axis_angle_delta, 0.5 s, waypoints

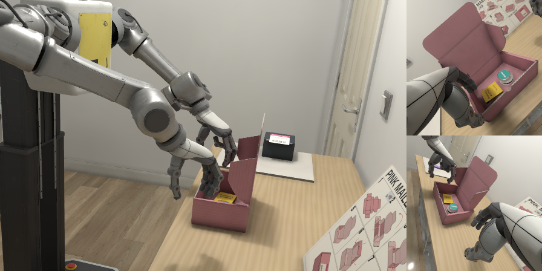R 560 -391 153, -1 9 -100, 74 67 5, 54, tips 13 16 134, 24 86 136, 7 87 136, -12 87 131. L 550 -76 118, 1 0 -100, -99 14 -1, 61, tips 12 -12 134, 26 -90 136, 7 -90 136, -11 -44 71. Base. Camera 753 -1254 559, -19 94 -30, 97 23 9

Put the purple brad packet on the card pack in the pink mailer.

right position: 0.0 0.0 0.0; rotation: -0.98 -0.15 -0.15 0.1; gripper: 5.4; thumb: 0.1 0.0 0.0; middle: 0.0 0.0 0.0; ring: 0.0 0.0 0.0
left position: -1.0 12.4 0.0; rotation: 0.09 0.13 -0.99 6.5; gripper: 6.2; thumb: 0.0 0.0 0.0; index: 0.0 0.0 0.0; middle: 0.0 0.0 0.0; ring: 0.0 0.0 0.0
base: 0.0 0.0 0.0
